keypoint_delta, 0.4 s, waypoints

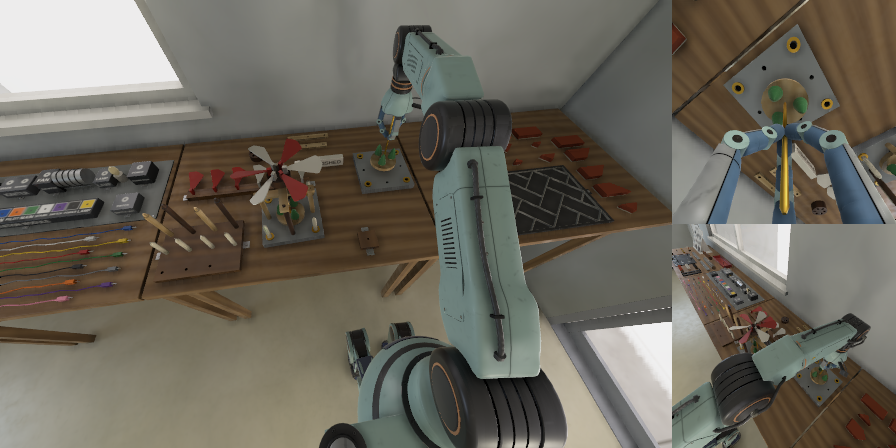R 181 495 645, 0 100 0, -83 0 -56, 2, tips 0 -8 146, 8 5 145, -8 5 146. Base. Camera 673, 0 86 51, 100 0 0

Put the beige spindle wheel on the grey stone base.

R502509500496500498503500503t500506497i492496496m507496496
